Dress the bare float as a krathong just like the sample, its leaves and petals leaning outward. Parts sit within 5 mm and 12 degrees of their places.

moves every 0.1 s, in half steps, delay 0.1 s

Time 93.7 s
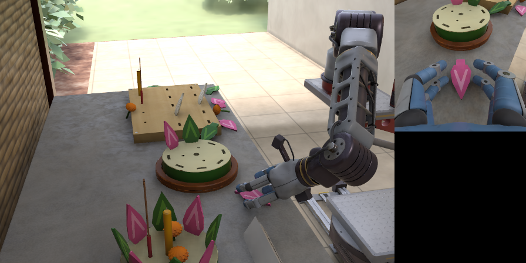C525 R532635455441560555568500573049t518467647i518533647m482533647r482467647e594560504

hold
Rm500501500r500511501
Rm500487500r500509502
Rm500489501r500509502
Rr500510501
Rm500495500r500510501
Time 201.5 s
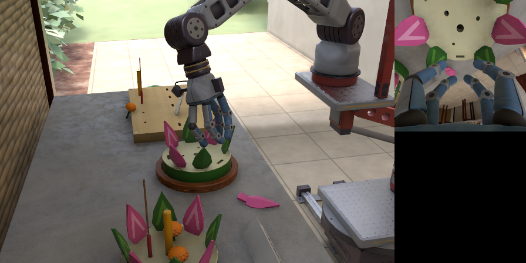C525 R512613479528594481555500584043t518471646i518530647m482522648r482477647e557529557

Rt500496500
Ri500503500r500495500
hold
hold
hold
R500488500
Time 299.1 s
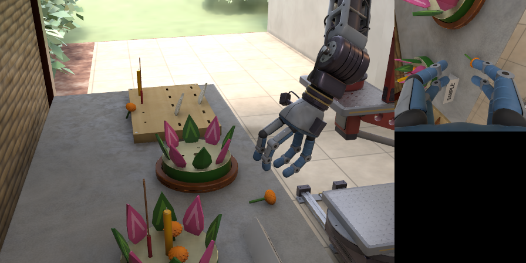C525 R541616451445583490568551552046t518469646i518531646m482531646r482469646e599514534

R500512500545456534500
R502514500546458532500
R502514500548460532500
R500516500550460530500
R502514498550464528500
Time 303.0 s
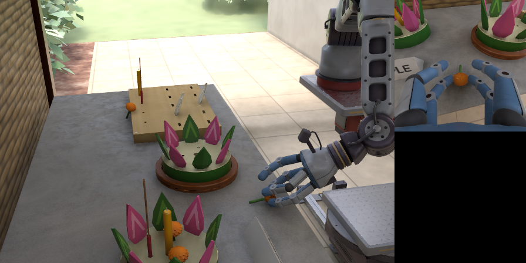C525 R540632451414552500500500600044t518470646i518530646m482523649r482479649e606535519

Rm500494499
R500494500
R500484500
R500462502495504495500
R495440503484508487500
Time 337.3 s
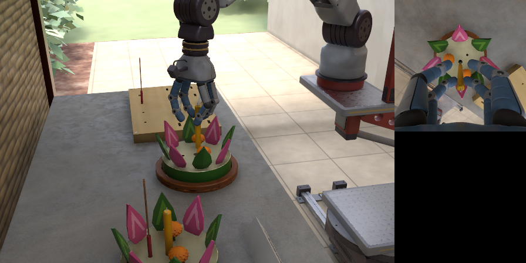C525 R498603485496600494417500556028t518478646i518522646m482513644r482487643e564514554

R495508493
R493508493502500498500
R493506493
R493508493
R497508493
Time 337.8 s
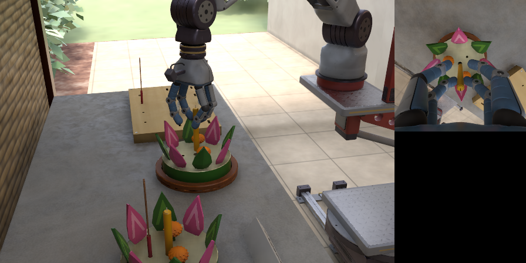C525 R496605484497600495417500556028t518478646i518522646m482513644r482487643e562518553

R498506498
R500506500
R502506502
R500508502
R500508500
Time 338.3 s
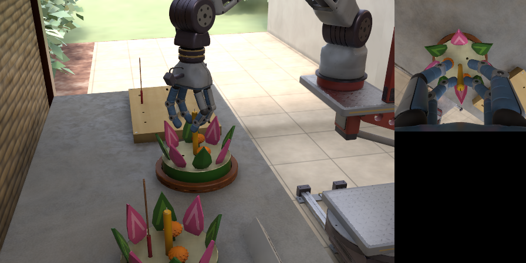C525 R496607484497600495417500556028t518478646i518522646m482513644r482487643e562518552

R500510500
R500510500
R500510500
R500512500
R500512500
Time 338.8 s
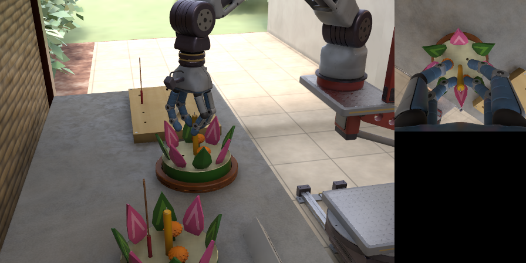C525 R496609484497600495417500556028t518478646i518522646m482513644r482487643e561519552

R500512500
R500512500
R500510500
R500508500
R500504500
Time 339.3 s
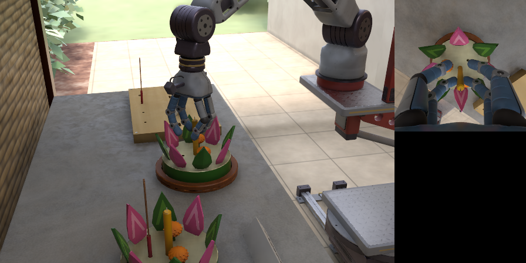C525 R496612483497600495417500556028t518478646i518522646m482513644r482487643e561520551

hold
hold
hold
Rm500505500r500495500
Rm500504499r500496499
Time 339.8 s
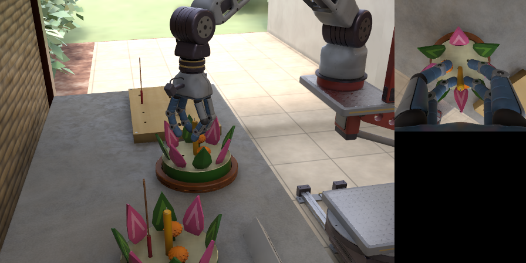C525 R496612484497600495417500556028t518478646i518522646m482514643r482485643e561520551

Rm500504499r500496499
Rm500504500r500496500
Rm500501502r500500502
Rm500497501r500503501
Rm500496501r500504501
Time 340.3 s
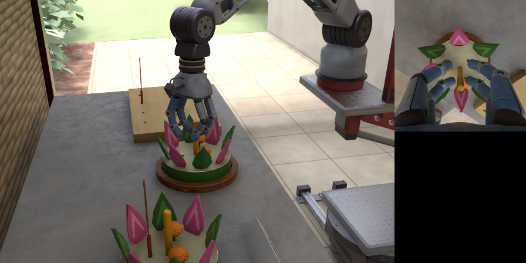C525 R496612484497600495417500556028t518478646i518522646m482517644r482483644e561520551

Rm500498501r500502501
Rm500500502r500500502
Rm500501502
Rr500499501
Rr500499501
hold
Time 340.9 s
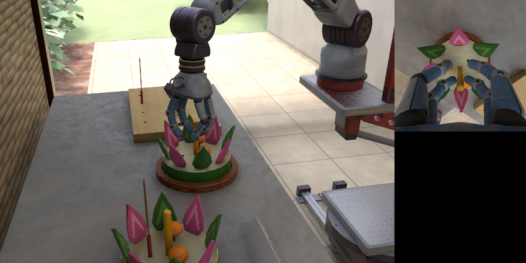C525 R496612484497600495417500556028t518478646i518522646m482516647r482484646e561520551

R500494500m500506500r500493500
R500482500r500494500
R500466500
R500450502
R494444513500496498500m500501500
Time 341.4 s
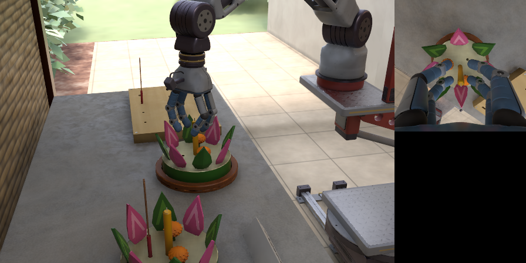C525 R496606484497600495417500556028t518478646i518522646m482522647r482478646e562518552

R485446532500492498500
R472456560498488500500
R459460589498482500500
R448464611498478500500
R442472620498474500500
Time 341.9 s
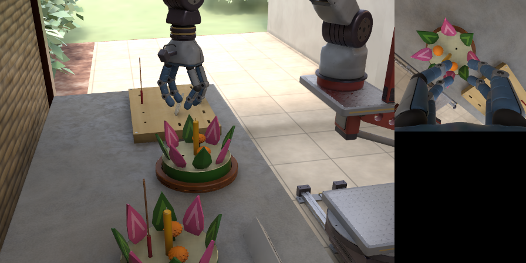C525 R489595500498600493411501545028t518478646i518522646m482522647r482478646e561509563

R440478624496470499500
R440484624496468499500
R440488624498468502500
R441488626498468502500
R441490626498468502500
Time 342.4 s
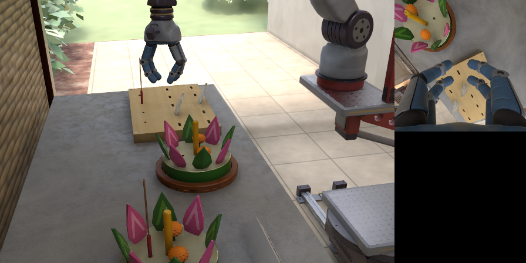C525 R473590535500599489402502517028t518478646i518522646m482522647r482478646e556503580

R441494626496468501500
R441494626496468501500
R439496626496470501500
R442496620498472502500
R445498613498476502500
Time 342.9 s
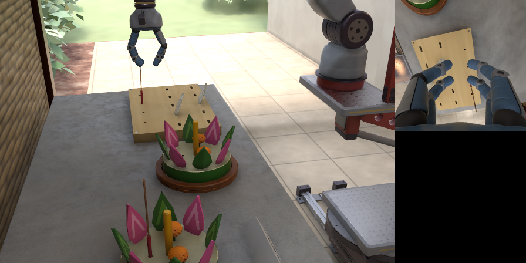C525 R459589566502599485400501491028t518478646i518522646m482522647r482478646e548505596

R454498598498482502500
R463500579500486502500
R473500556500490502500
R482500538
R491502521500498500500
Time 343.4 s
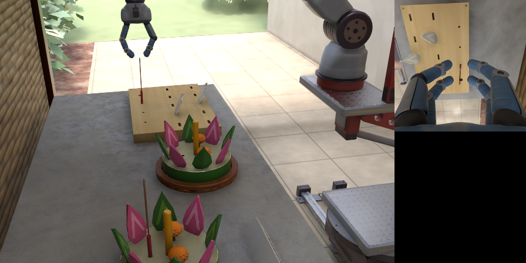C525 R452589581503599484402500482028t518478646i518522646m482522647r482478646e543510604

hold
hold
hold
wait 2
R500504502500504500500t500501500i500499500m500498500r500502500
R501512504498508500500t500505499i500493498m500492498r500507498
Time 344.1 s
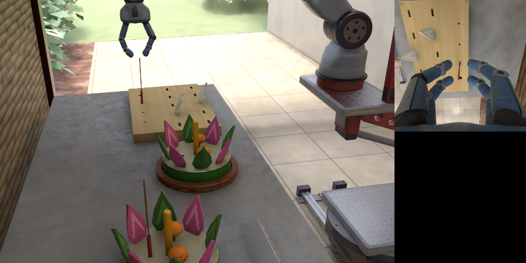C525 R452589582503599484402500482028t518478646i518522646m482522647r482478646e543510605

R503526505498514502500t500501500i500499500m500498500r500501500
R503538505498516502500m500501501
R501548504498512502500m500503501
R499550504498508502500m500502500
R500544502
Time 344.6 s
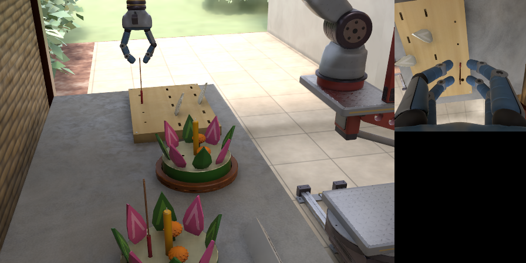C525 R452597583500598483400499492025t518479646i518520646m482520647r482480646e542510606

R500534500
R500524500
R502516500
hold
hold
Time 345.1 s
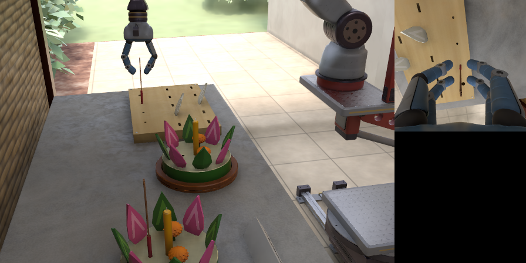C525 R452604583499598482400498493025t518479646i518520646m482521646r482479646e542511606

hold
Rm500496501r500504501
Rm500490497r500510497
Rm500490497r500510497
Rm500490496r500510496
Rm500490496r500510496
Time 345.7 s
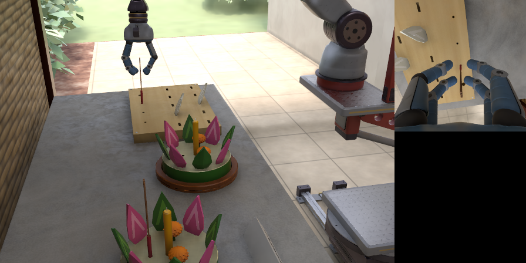C525 R452604583499598482400498493025t518479646i518520646m482512644r482488644e542511606

Rm500491495r500509495
Rm500491495r500509495
Rm500491495r500509495
Rm500491495r500509495
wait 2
R500494500
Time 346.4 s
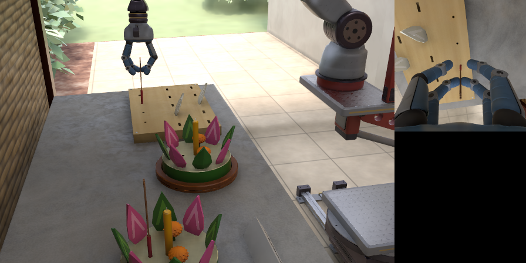C525 R452604583499598482400498493025t518479646i518520646m482507641r482493641e542511606

R500486500
R500474500
R500468500
R500468500
R500468498
